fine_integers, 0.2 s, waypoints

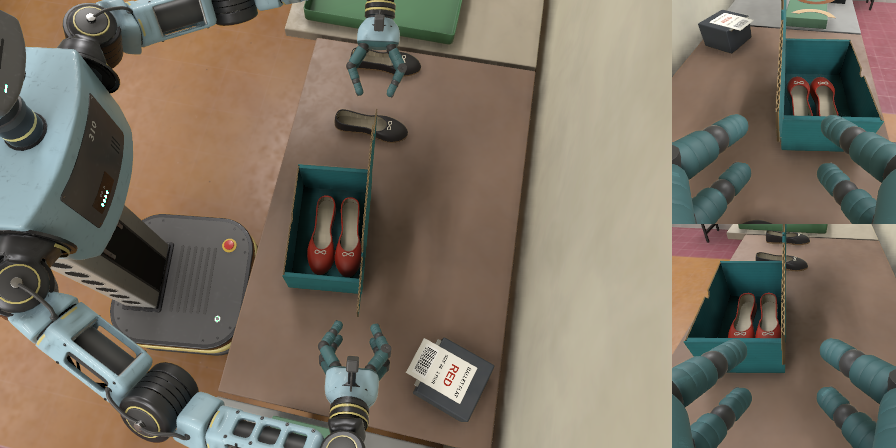R 592 -246 223, 0 87 -50, 100 0 0, 46, tips 19 -31 131, 19 31 131, -19 31 131, -19 -31 131. L 592 246 223, 0 -87 -49, -100 0 0, 46, tips 19 31 131, 19 -31 131, -19 -31 131, -19 32 131. Base. Camera 610 -378 1158, -7 33 -94, 100 9 -4
59151,-24609,22266,-15831,-15850,-9161,4573,1857,-3112,13057,1857,3081,13071,-1857,3081,13071,-1857,-3081,13070,59243,24580,22301,15826,-15758,9205,4589,1856,3129,13123,1857,-3080,13090,-1857,-3102,13133,-1857,3156,13123,0,0,0

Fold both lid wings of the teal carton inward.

59130,-24660,22195,-15811,-15854,-9172,4618,1857,-3120,13053,1857,3144,13077,-1857,3143,13077,-1857,-3144,13076,59289,24552,22218,15888,-15773,9182,4634,1856,3084,13109,1857,-3062,13154,-1857,-3177,13135,-1857,3114,13144,9,4,-1
